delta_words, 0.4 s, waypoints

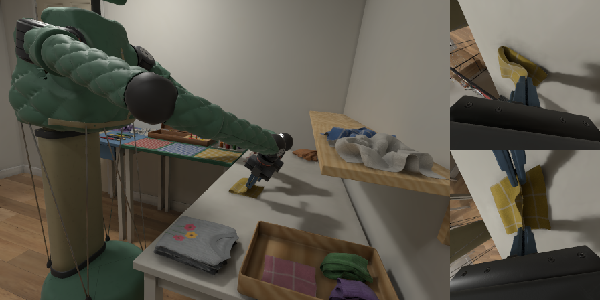R 134 383 930, -31 91 29, 83 41 -38, 2. L 183 385 1014, -52 78 -35, 84 41 -35, 2. Base. Camera 1213, 2 25 97, 100 -8 0

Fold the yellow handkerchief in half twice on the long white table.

R right 6 down 4 near 3 tipaway 0 open 3 L right 4 down 3 near 2 tipaway 0 close 2 B500500500
